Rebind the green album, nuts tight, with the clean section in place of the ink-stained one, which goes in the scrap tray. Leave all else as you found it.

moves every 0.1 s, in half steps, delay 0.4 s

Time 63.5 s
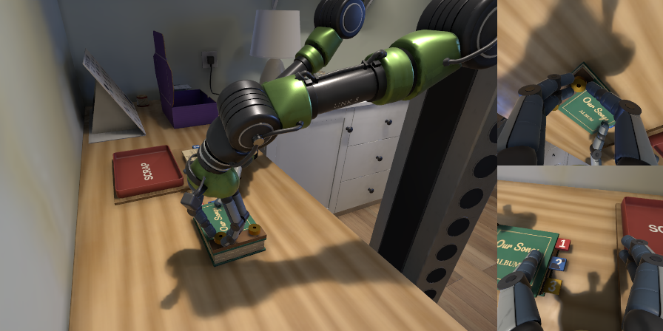C528 R476589395431556454440491579120t500431646i512568647m488568647e560500468 L489586351507600496413508549018t500518645i512483646m488483646e580501365

L504500502503646499500
L504498500501646498500
L504498500501644498500
L504498500501644498500
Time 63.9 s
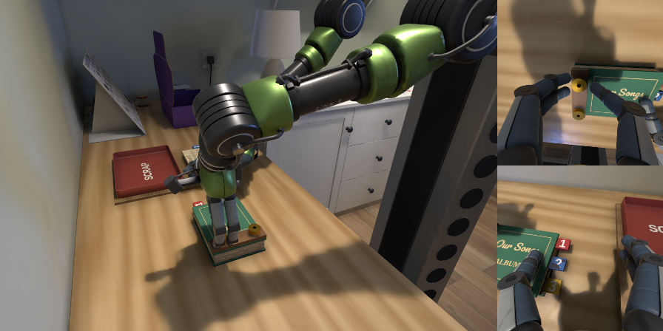C528 R476589395431556454440491579120t500431646i512568647m488568647e561500468 L489586351502600492475508596028t500524645i512478646m488478646e571499362

L504498500501644498500
L503498499501644498500
L501498498501646498500
L502500496499646497500
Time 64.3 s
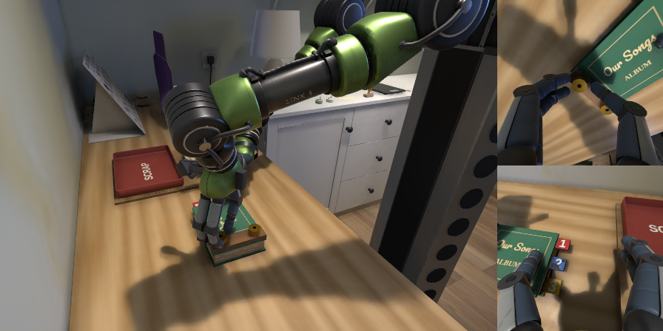C528 R476589395431556454440491579120t500431646i512568647m488568647e561501468 L490586351495600493554508584029t500524645i512477646m488478646e560495360

L502500496499646497500
L501500498498644499500
L501498498498644499500
L499498497498644499500
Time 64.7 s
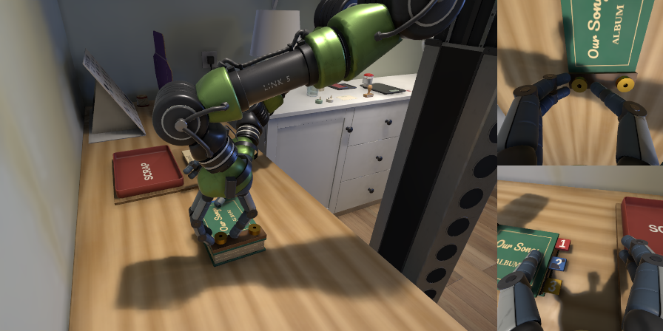C528 R476589395431556454440491579120t500431646i512568647m488568647e561501468 L490586350492600499598508518029t500524645i512477646m488478646e554492361

L499498497498646499500
L499500497498646499500
L499500497498646499500
L498500499498644499500
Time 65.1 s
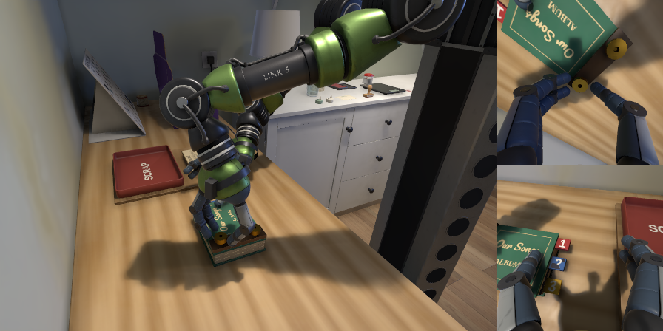C528 R476589395431556454440491579120t500431646i512568647m488568647e561501468 L490586350493600505580508441029t500524645i512477646m488478646e557494365

L498500499497644501500
Rt500503501 L500500500499644502500
L498502499499642502500
L498502499499622502500
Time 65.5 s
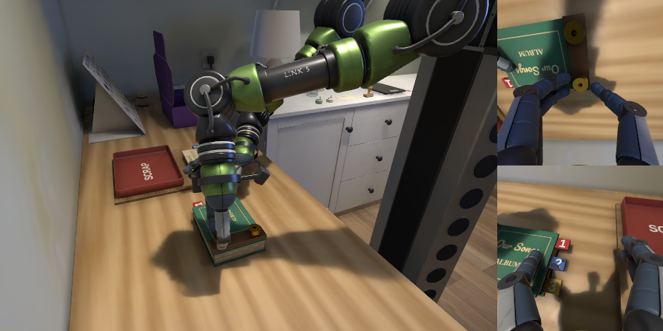C528 R476589395431556454440491579120t500431646i512568647m488568647e561501468 L489586350499600508511508401029t500524645i512477646m488478646e567498368

L496502498498594504500
L498502499498558504500
hold
L500500500
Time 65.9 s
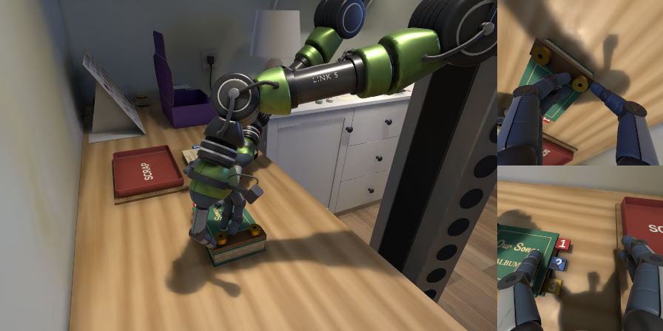C528 R476589395431556454440491579120t500431646i512568647m488568647e561501468 L489586350506600507436509423029t500524645i512477646m488478646e578501368

hold
hold
hold
hold
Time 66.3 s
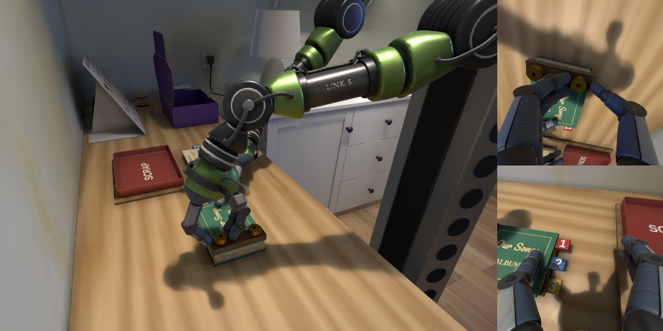C528 R476589395431556454440491579120t500431646i512568647m488568647e560500468 L489586350506600504415507448029t500524645i512477646m488478646e581502368

hold
L503502499
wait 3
Rt500504500 L499502502501498498500t500498500i500503500m500502500
L499504502t500489500i500511500m500510500
L499502502501496498500t500498500i500502500m500501500
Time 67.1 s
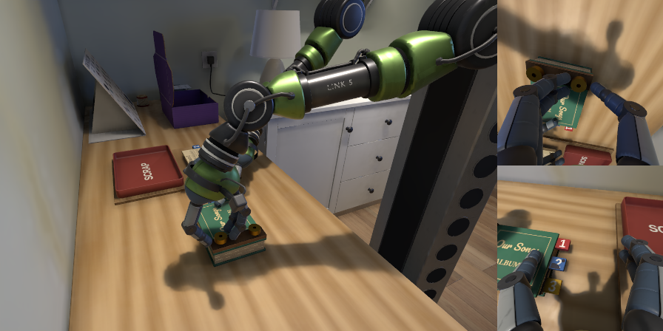C528 R476589395431556454440491579120t500431646i512568647m488568647e560500468 L489587350506600504415507449029t500524645i512477646m488478646e582502368

R506518505 L500502500500492500500t500492497i500506498m500506498
Rt500504502 L500500500500480500500t500496500i500499500m500504500
L500500500500462500500t500497501m500503501
L503498499500428500500t500504502i500498501
Rt500503502 L504500500500396500500t500498499i500503499m500501499
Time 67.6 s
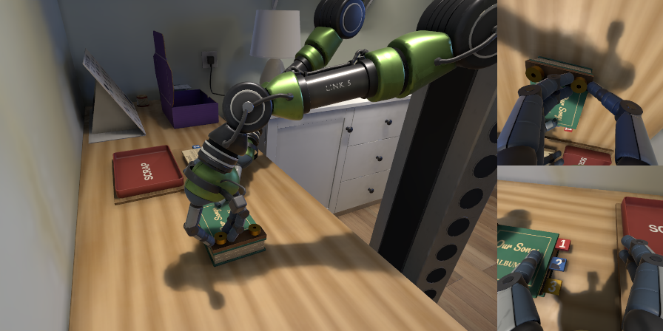C528 R476589395431556454440491579120t500431644i512568647m488568647e560500468 L489587350507600504415508448018t500518645i512483647m488483646e581502368

L505500498498372499500t500490496i500509497m500507497
L504500497498362499500t500482492i500513495m500511495
L504500497498358499500t500485494i500509497m500508497
L504498500498358499500t500484493i500510496m500509496
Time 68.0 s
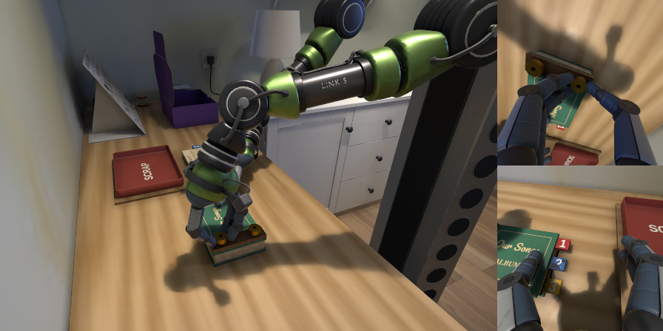C528 R476589395431556454440491579119t500431645i512568647m488568647e560500468 L489587350506600506427508433017t500517646i512482647m488484647e579501368

Rt500504502 L506498501498358499500t500483493i500512496m500510496
L507498503501358498500
R506516505 L507498503501358498500
L506498505501358498500
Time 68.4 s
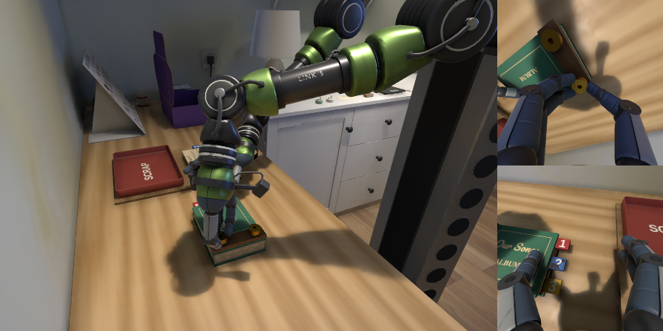C528 R476589395431556454440491579120t500431645i512568647m488568647e561501468 L489587350500600508491508401014t500517645i512485645m488487645e571499368

Rt500503501 L506498507501358498500
L503498508503358499500
L503498508503358499500
L502498510503358499500
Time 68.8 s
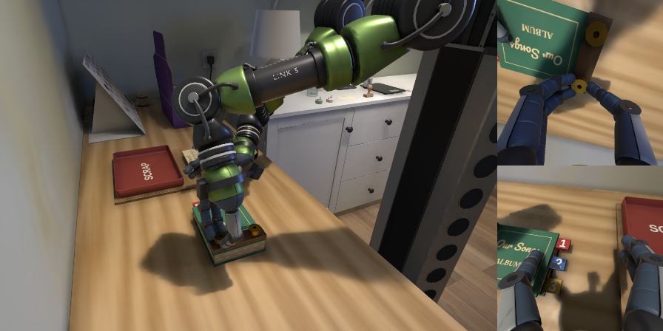C528 R476589395431556454440491579119t500431646i512568647m488568647e561501468 L490587350494600506565508424013t500517645i512485646m488487645e560495367

L500498509504358500500
Rt500502500 L498498508504356500500
L496498509504356502500
L496498509504356502500
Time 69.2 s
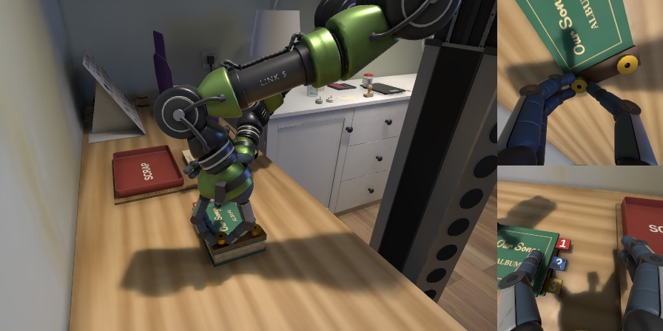C528 R476589395431556454440491579119t500432646i512568647m488568647e561501468 L490587350492600499599508493013t500516644i512484646m488487645e554492363

L495498506504358502500
Rt500502501 L493498506504358502500t500485493i500513495
L493498506501356503500
L492498503501356503500
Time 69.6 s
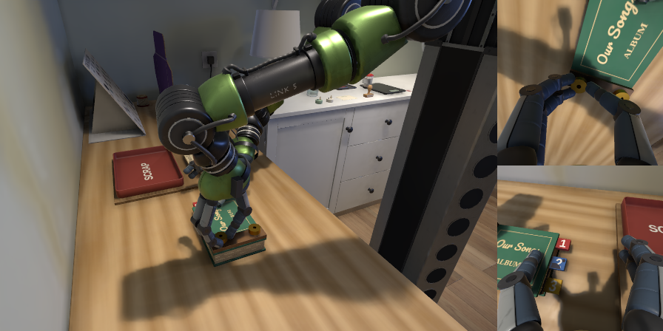C528 R476589395431556454440491579119t500431646i512568647m488568647e561501468 L490587350495600494574508567013t500516644i512484646m488487645e556493360

Rt500502501 L493498501501356503500
R505518504 L493498501501358503500
Rt500502501 L494498499501358503500
L495498497500362504500
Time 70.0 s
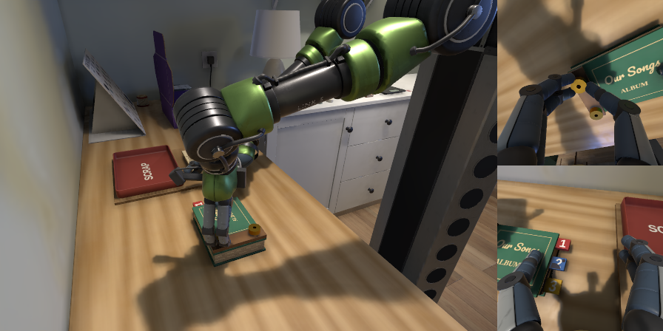C528 R476589395431556454440491580119t500431645i512568647m488568647e561501468 L490587351501600491504509600013t500516644i512484646m488487645e565497360

L495498497500384504500
L496498498500410504500
L496498498501446503500t500488495i500512495m500509496
Lt500487494i500514494m500510496
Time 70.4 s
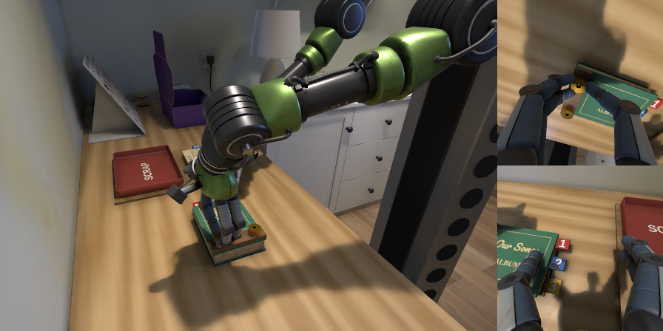C528 R476589395431556454440491580120t500431645i512568647m488568647e561501468 L490587351507600494431509572013t500515644i512484646m488487645e576500364

Rt500503501 Lt500486494i500515494m500511496
hold
hold
hold
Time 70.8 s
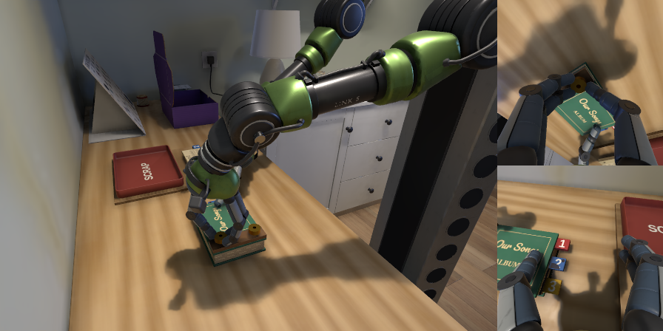C528 R476589395431556454440491580120t500430645i512568647m488568647e561501468 L489587351508600498403508523013t500515644i512484646m488487645e581502366

L498496499500506500500t500493497i500508497m500506498
L498492499500518500500t500499500i500501500m500501500
L500492500500554500500t500502500i500499500m500498500
L501492503500592500500t500503500i500497500m500497500
L501494503500624500500t500504500i500497500m500496500
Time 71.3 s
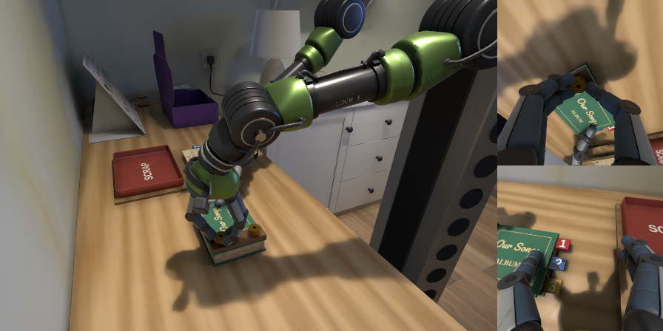C528 R476589395431556454440491579119t500431646i512568647m488568647e561501468 L489587351508600499402508519013t500515644i512484646m488487645e581502366

L503498504502640501500i500497500m500497500
L501498503502644501500t500503500m500496500
L503500504503646499500t500503500i500498500m500496500
L503498504503646499500i500498500
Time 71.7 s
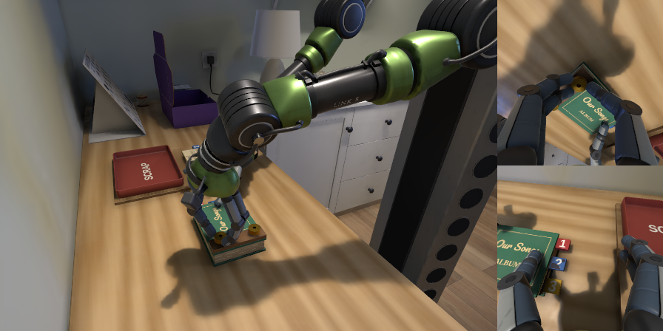C528 R476589395431556454440491579120t500431645i512568647m488568647e561501468 L489586351507600495413508549018t500518644i512481646m488484646e580501365

L504498502503646499500t500502501m500497501
L504498500503646499500
L504498500501644498500t500501501
L504500500501644498500
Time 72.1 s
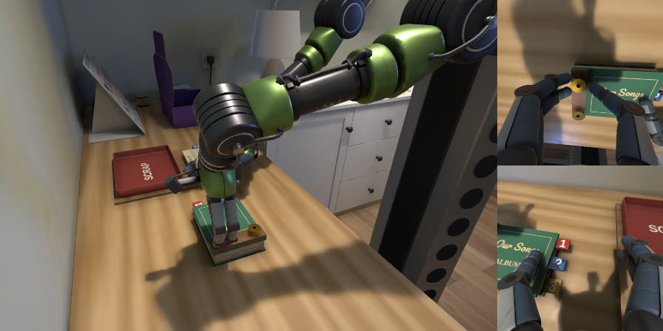C528 R476589395431556454440491579120t500431645i512568647m488568647e561501468 L489586351502600491475509597025t500522644i512479646m488480646e572499362

L504500500501644498500
L503498499501644498500
L503498499501646498500
L503498499499646497500
